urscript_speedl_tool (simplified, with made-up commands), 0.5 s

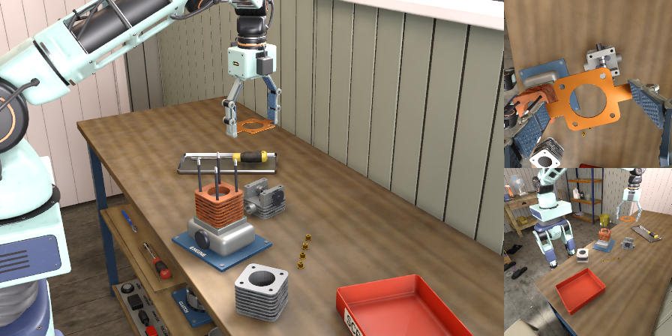R -10 441 1222, -2 100 -1, 73 2 68, 115. Base. Camera 680, -1 41 91, 100 3 0

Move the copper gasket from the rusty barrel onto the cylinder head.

speedl(in_tool([0.018, 0.066, 0.201, 0.00, 0.00, 0.00]), a=5)
rq_move(49)
set_base([0.000, 0.000, 0.000])
